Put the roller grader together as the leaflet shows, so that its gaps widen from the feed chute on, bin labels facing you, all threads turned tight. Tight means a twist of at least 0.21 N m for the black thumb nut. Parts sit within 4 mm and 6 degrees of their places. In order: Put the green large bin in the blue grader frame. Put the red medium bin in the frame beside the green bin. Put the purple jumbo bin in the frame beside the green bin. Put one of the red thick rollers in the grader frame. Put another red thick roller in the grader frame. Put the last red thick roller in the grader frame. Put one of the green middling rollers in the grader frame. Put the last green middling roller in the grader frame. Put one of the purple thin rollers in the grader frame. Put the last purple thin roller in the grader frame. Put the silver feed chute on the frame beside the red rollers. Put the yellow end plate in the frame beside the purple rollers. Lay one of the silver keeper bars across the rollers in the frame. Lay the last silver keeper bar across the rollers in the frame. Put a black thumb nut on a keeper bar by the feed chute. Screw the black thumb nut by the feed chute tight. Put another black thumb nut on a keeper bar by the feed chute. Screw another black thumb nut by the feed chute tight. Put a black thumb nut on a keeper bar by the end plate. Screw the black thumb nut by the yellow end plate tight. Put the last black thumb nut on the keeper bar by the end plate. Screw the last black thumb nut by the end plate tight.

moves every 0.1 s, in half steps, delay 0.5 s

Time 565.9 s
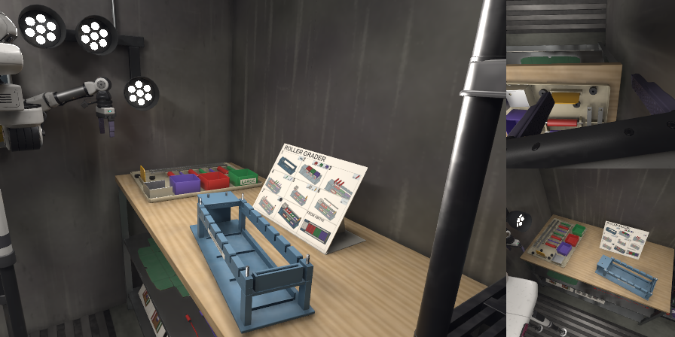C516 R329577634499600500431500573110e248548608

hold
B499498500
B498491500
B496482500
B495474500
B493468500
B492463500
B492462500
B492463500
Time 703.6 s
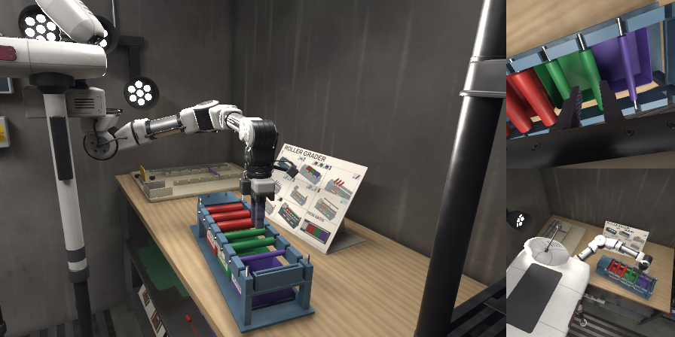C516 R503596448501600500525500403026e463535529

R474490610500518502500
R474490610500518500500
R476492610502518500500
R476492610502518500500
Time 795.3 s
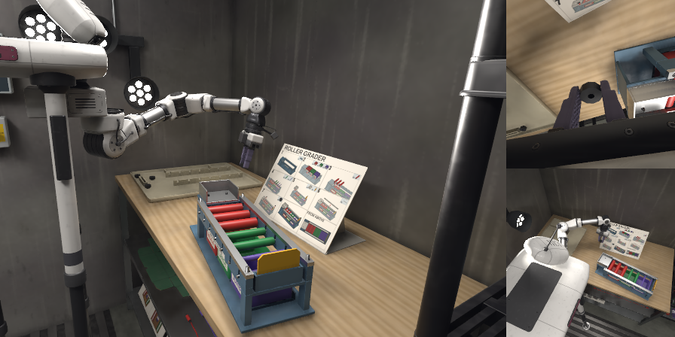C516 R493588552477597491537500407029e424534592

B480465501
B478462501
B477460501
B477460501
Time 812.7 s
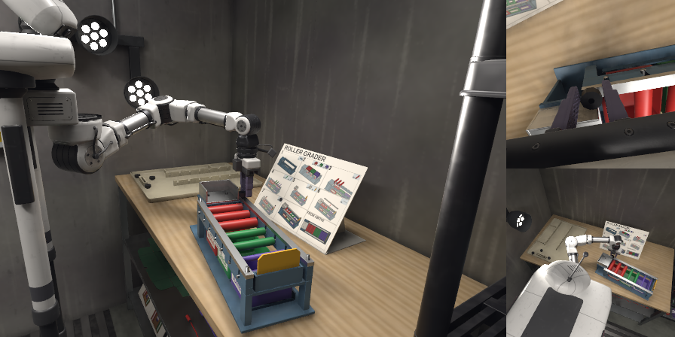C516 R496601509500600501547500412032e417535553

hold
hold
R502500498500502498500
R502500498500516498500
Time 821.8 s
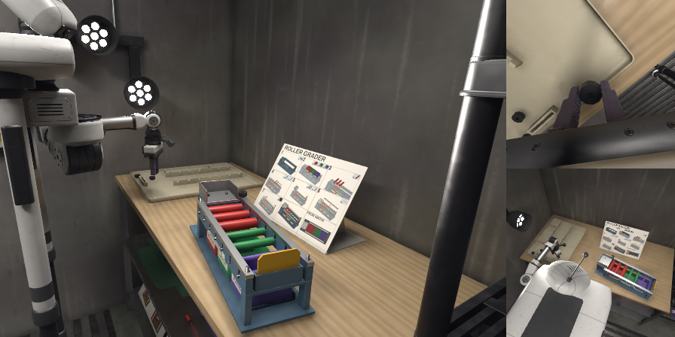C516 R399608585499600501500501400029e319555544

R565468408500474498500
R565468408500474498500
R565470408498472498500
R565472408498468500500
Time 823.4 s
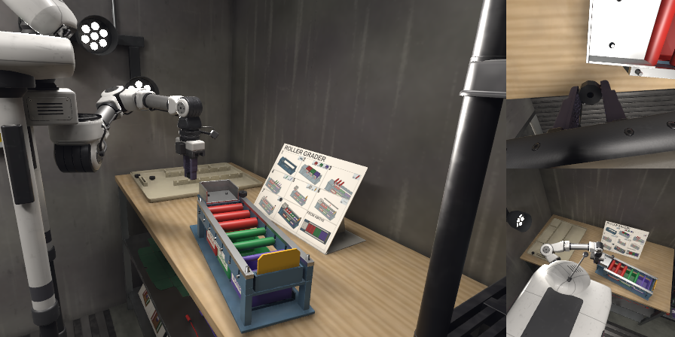C516 R452589507499600501567501426029e380529560

R498500502
R500500500500500500500
R500502500
R498516500
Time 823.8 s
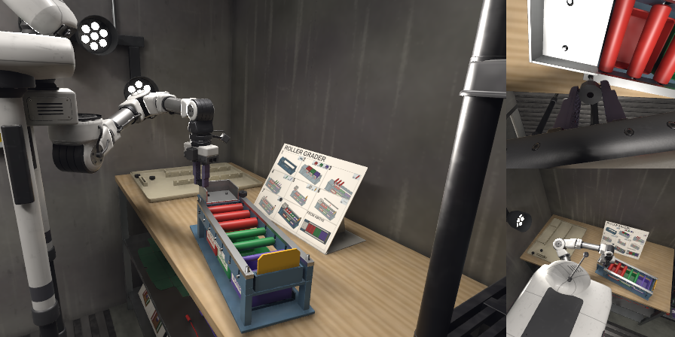C516 R461589494500600500574501432029e398532559

R498532500500502500500
R500540500
R498540498
R498530500
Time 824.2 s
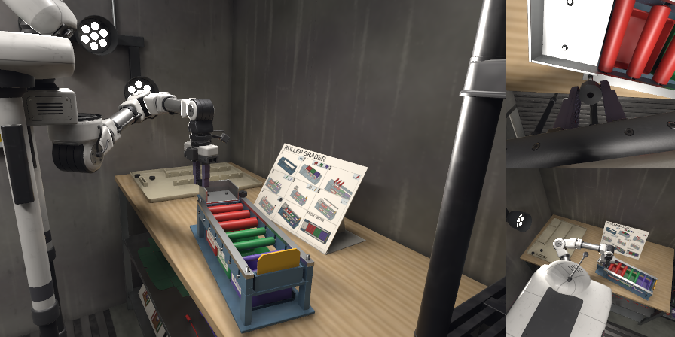C516 R461589495500600500574501433029e397532559

R500524500
R502512498
R502502496
R504502500
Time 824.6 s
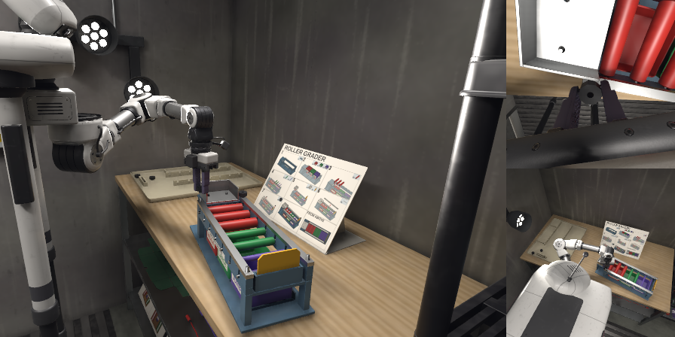C516 R460596494500600500573500432030e398535560

R504502504
R499502508
R497502508500500498500
R496502504
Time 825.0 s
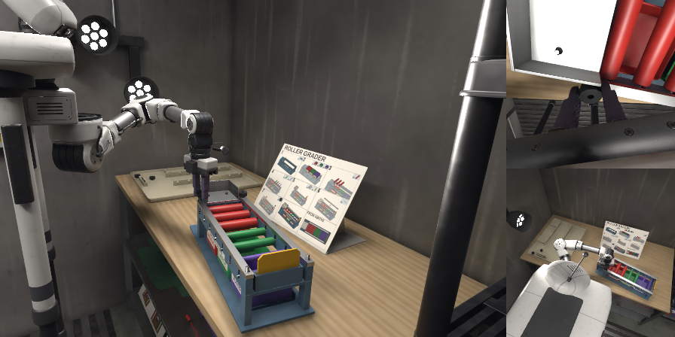C516 R460599494500600501574501432029e399536560

R496504498
R499504494
R503504494
R502506498
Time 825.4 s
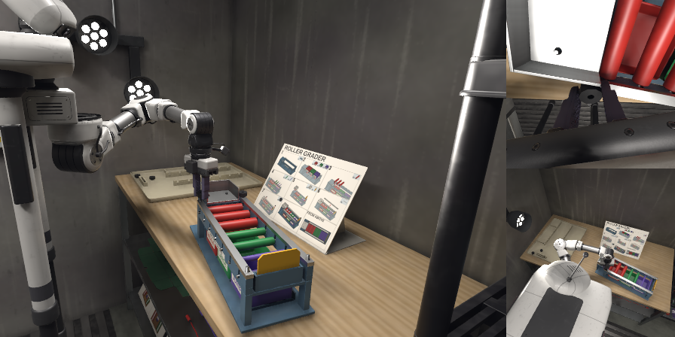C516 R460599494500600500573500432029e398536560

R502508502
R500514502
R500518502500502500500
R500518500500516500500
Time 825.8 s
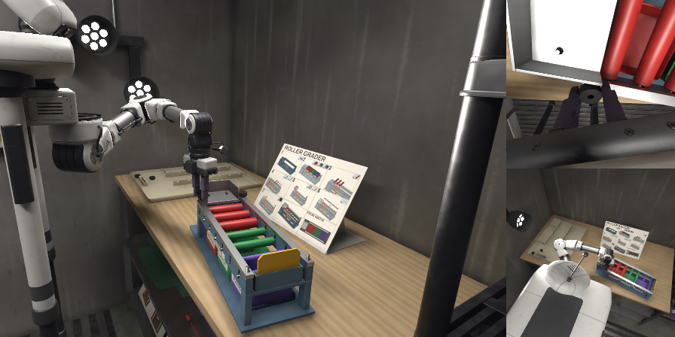C516 R460599494500600501573500432029e398536560

R500514500500532502500
R500512500500540502500
R500510500500538500500e504524504
R500504500500524500500
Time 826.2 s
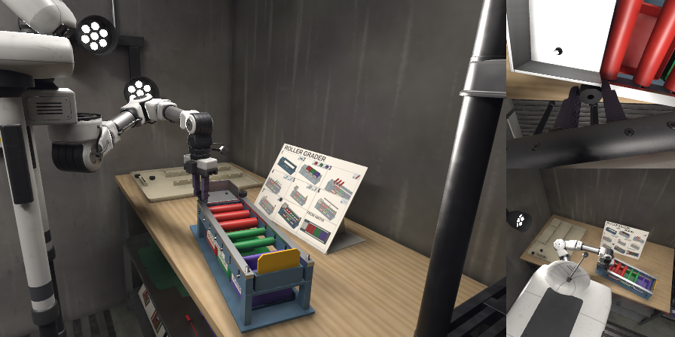C516 R460600494500600500573500432029e398536560

R500496500
hold
R500496502
hold
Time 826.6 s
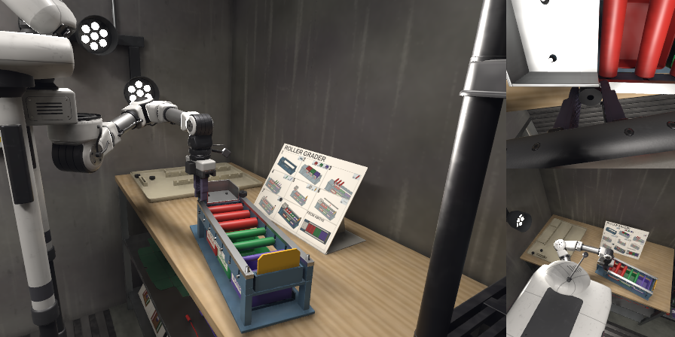C516 R460600494500600500554500416028e399539561

hold
R500494500
R500490500
hold
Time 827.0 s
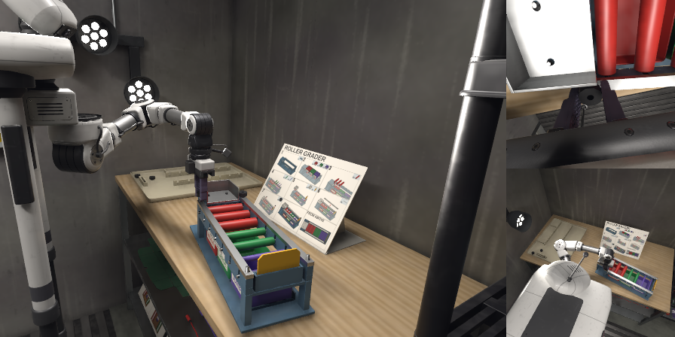C516 R460600494500600500551500414028e399540561

hold
hold
R500494500500484500500
R500486500500468500500
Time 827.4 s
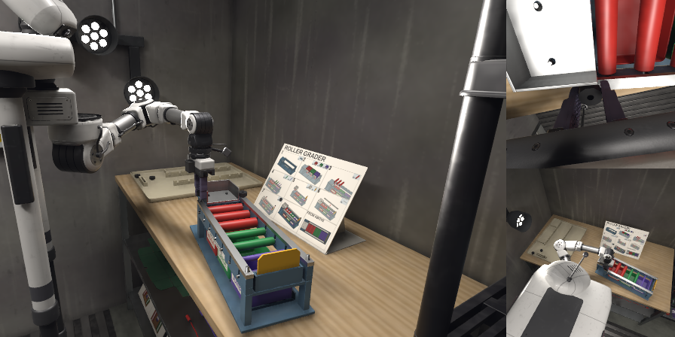C516 R460598494500600500551500414028e399539561

R500482500500462500500
R500484500500464500500
R500490500500476500500
hold
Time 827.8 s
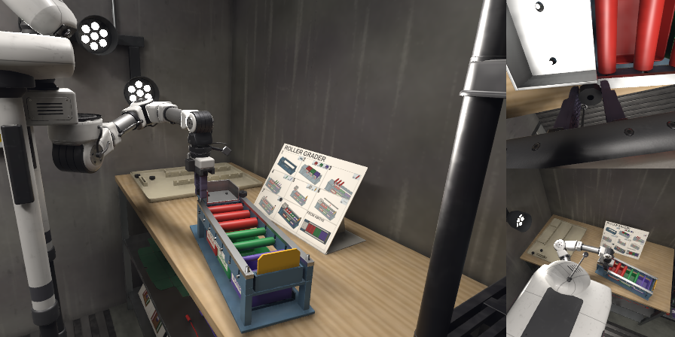C516 R460598495500600500554500416028e398539561

hold
hold
R500508500496500504500
R502514500491500507500
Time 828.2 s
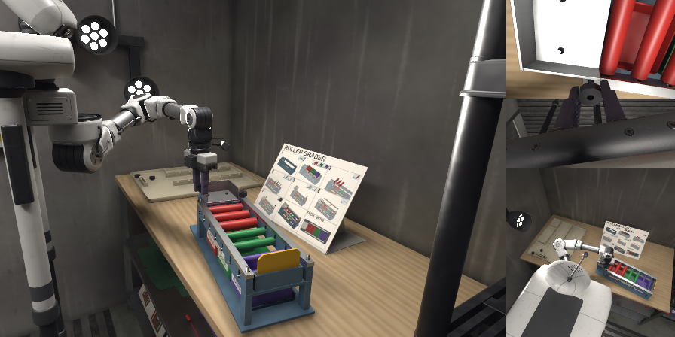C516 R460595495500600500573500431028e397534560

R502516500489502509500
R502516500489502509500
R500520500
R502524500498500504500
R506522501
